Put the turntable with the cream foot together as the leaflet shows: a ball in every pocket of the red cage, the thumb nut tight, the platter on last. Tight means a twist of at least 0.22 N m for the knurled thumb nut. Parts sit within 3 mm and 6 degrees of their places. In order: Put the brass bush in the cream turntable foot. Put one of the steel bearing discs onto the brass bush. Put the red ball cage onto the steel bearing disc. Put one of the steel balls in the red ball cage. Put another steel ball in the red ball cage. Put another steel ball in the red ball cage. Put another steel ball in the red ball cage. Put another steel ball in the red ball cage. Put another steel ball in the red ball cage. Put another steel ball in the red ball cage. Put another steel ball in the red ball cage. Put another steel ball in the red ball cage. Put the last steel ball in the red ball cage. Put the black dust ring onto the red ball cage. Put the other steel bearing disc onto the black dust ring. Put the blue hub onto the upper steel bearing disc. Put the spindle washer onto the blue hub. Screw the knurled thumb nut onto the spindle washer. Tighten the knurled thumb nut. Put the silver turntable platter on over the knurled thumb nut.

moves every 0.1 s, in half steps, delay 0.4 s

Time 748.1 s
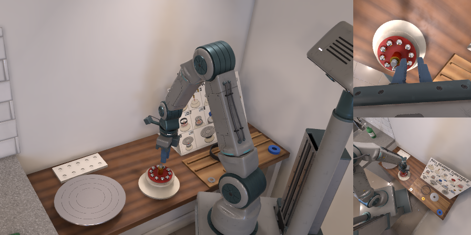C533 R516738543500600501535499594021e541609495

R599500555500528500500
R599502555499530498500
R599502555499530498500
R598504553500530500500
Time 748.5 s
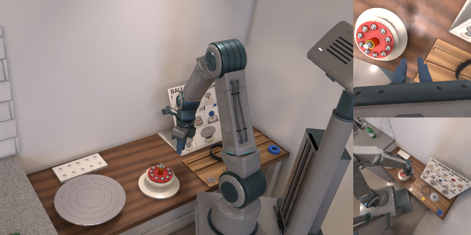C533 R532735552499600500545500590021e547608498

R599504555502530499500
R599512555502528499500
R596520554500528500500
R590534550500524500500
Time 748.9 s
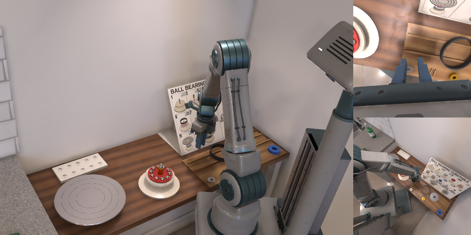C533 R552735563500600500563500578021e552610505

R581550545500518500500
R558558531501510497500
R530556517
R509540505
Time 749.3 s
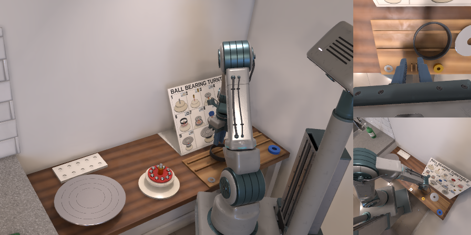C533 R571739575499600500577501564021e557614515

hold
hold
hold
hold
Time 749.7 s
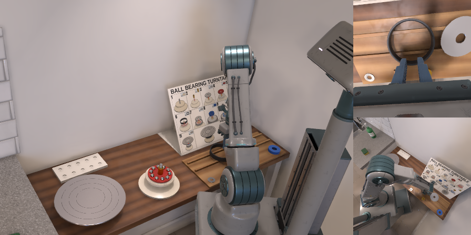C533 R581750580500600500581500559021e561622527

R498506501500500500540
R498510501500500500540
R496514502500500500540
R498514501500500500540
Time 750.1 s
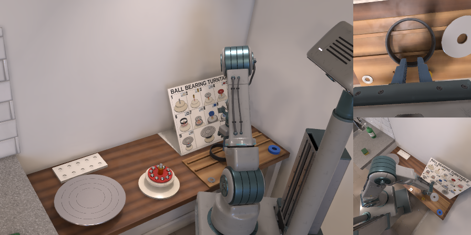C533 R582751580500600500581499559021e562623528

R498514501500500500540e495510509
R500514500500500500516e495508509
R498518501e499512512
R497522503e500514515
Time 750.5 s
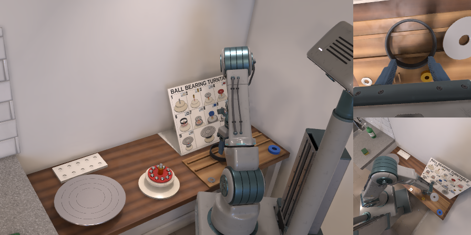C533 R581753580500600500581500559079e561624529

R491520510e496516515
R487514519e493516514
R482508523e490514511
R484502523e489512509
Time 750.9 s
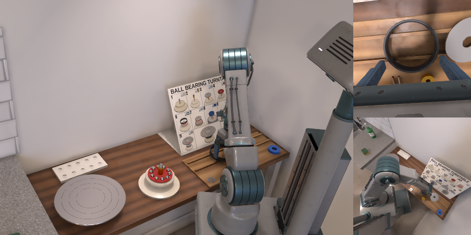C533 R581757581500600500581500559110e561627532

R489498514e491506504
R496500506e496502502
hold
hold
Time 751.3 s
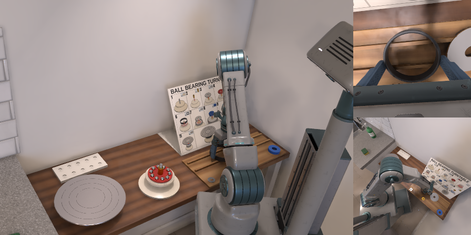C533 R578759584500600500581500559110e560630534

R500500500501500502492
hold
hold
hold
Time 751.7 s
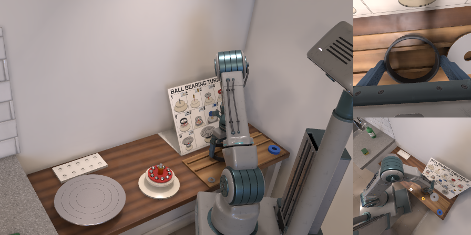C533 R577759586501600500581500559110e558630535

R500496500500500500494
R500482500
R498462496
R486436489
R472420477
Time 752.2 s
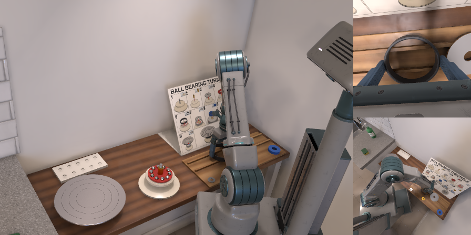C533 R577759586500600500581500559107e559630535

R450420461
R435434448
R423450440
R417462436
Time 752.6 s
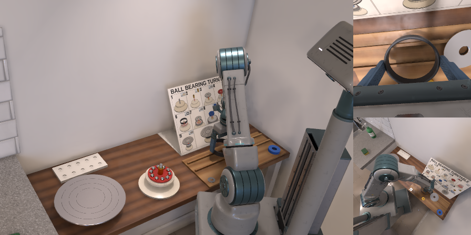C533 R575750584500600501581500559107e558626530

R413472433
R413478433
R411484432498500501500
R411490432
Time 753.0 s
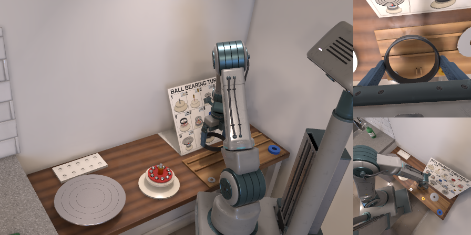C533 R562737574500600501581499559107e553615515

R410494431
R412496430
R410496431
R411498432
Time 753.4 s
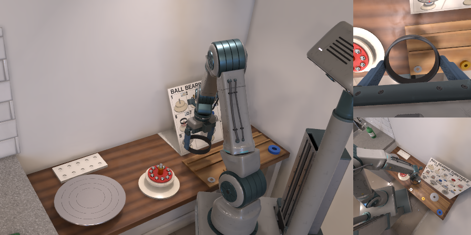C533 R542733558500600500581499559107e547608499

R413500433
R420502437499500503500
R442510453
R466516473
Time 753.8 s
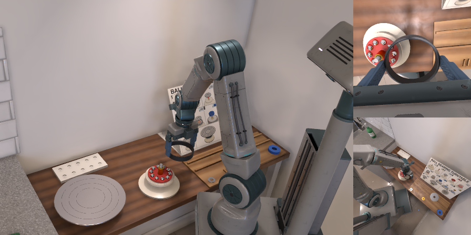C533 R526732545501600501581499559107e545607492

R484514489
hold
hold
hold
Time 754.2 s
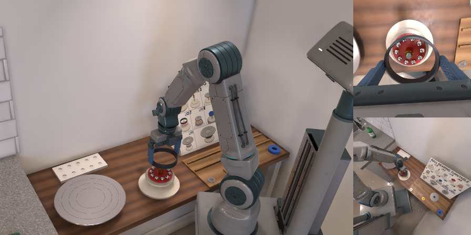C533 R512733534500600500581500559107e541606486

hold
R501514502
R503532501
R503546501
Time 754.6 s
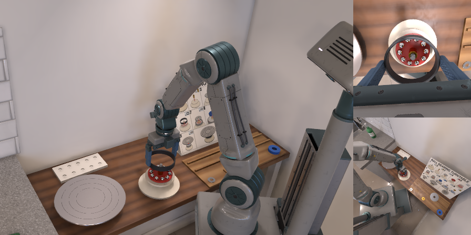C533 R511734534500600500581500559107e539607486

R500548500
R500544500
R500540500
R500530500
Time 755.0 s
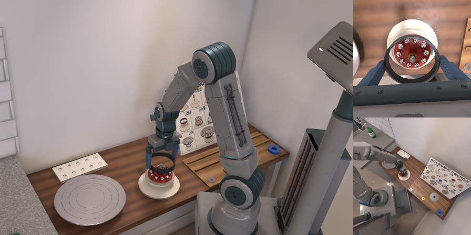C533 R511739534500600500581500559107e537608488

R500520500
R500514500
R500516500
hold
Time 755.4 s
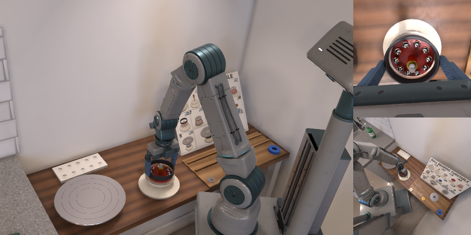C533 R511748534500600500581500559107e531613494

hold
R500500500500500500500
hold
hold
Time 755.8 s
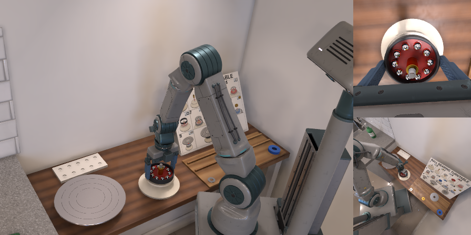C533 R511751534500600500581500559107e530614496

R500500500500500500510
hold
R500496500
R500478500
R503454501
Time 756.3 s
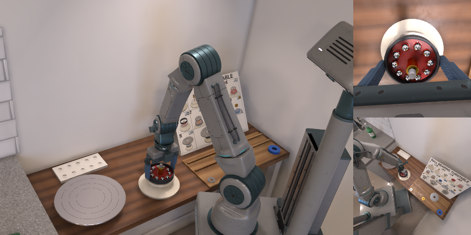C533 R511751534500600500581500558108e529614496

R509436505
R523434516
R549448537
R573468555
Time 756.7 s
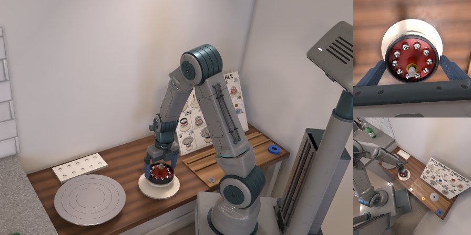C533 R511748534500600500581500559110e530614495

R588484566
R592494569
R592498569
R592500569
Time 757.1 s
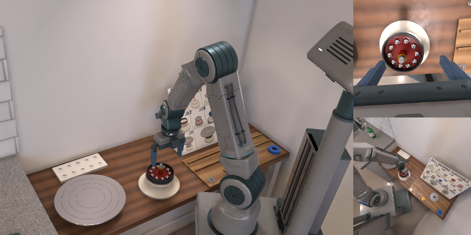C533 R518736539500600500581500559110e539608490

R592500569
R592500569
R590500569
R590500569
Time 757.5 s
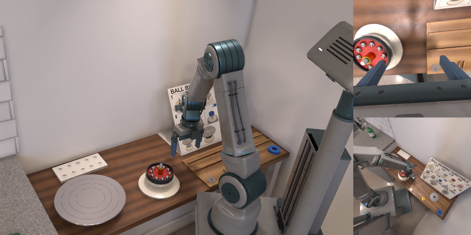C533 R536735553500600500581500558110e545608496

R591500567501500497500
R591502567
R591504567
R592506569
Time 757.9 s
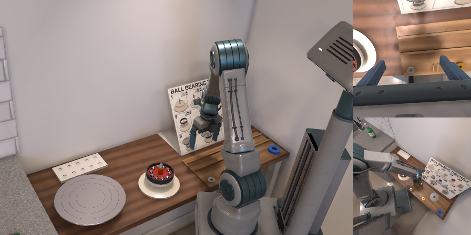C533 R555735567499600500581501559110e550611506

R590510569
R589516568
R587526567
R585536563
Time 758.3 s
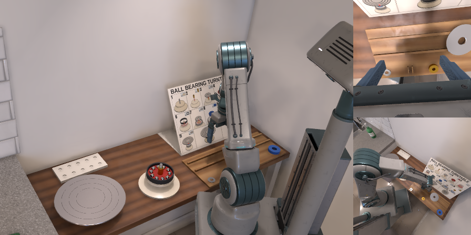C533 R576736583500600500581500558110e558617520

R575554554e534562562
R560568546
R535566528
R514554511
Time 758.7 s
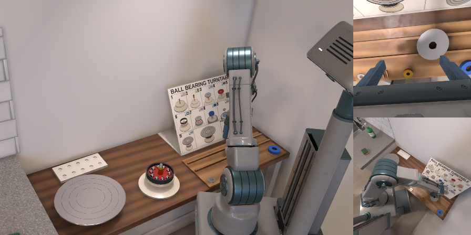C533 R592740595500600500581500558110e564624530

R503530501
hold
hold
hold
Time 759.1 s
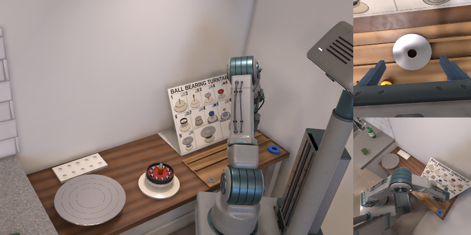C533 R602754603500600500581500558110e572638543

R496514502500500500496
R495530502
R496534502
R498524501
hold
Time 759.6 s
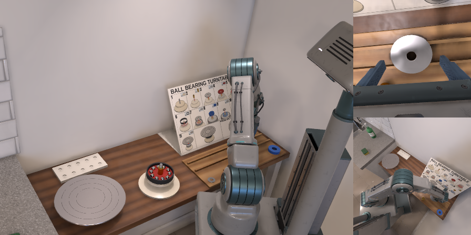C533 R602755603500600500581500558110e572639543

R499504498
hold
R500500500
R500500500500500500484
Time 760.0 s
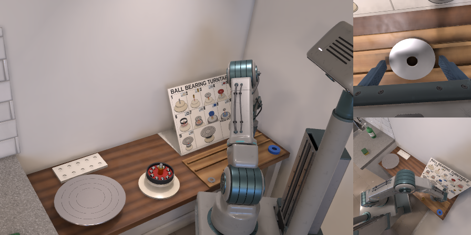C533 R602761603500600500581500558106e572642545

R500500500
hold
hold
R500496500500500500494
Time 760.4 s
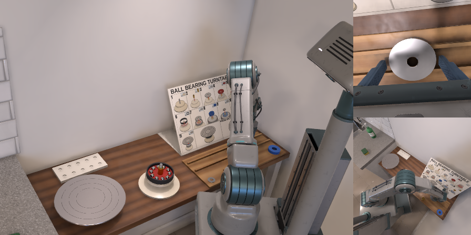C533 R601761603500600500581500558106e572643545

R500480500
R497458497
R484432488
R467414475
R445416459
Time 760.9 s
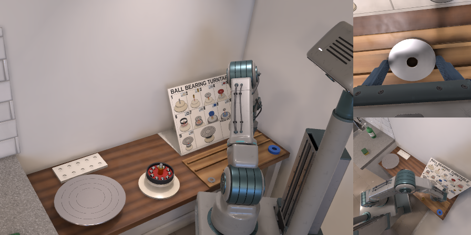C533 R602761603500600500581500558096e572643545

R429430444
R416450434
R411462432
R408472431
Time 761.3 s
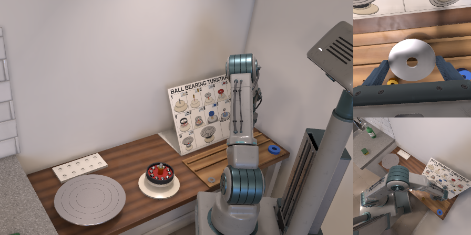C533 R597747600500600501581500558096e569634539

R407480430
R407486428
R407490428
R406492430
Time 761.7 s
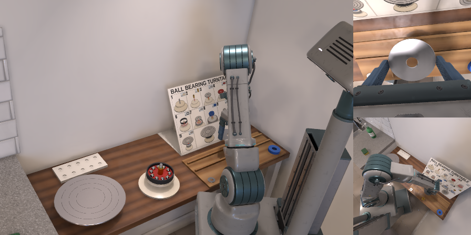C533 R580737587500600501581500558096e560621525

R406494430
R405496429
R407498428
R407500428499500503500
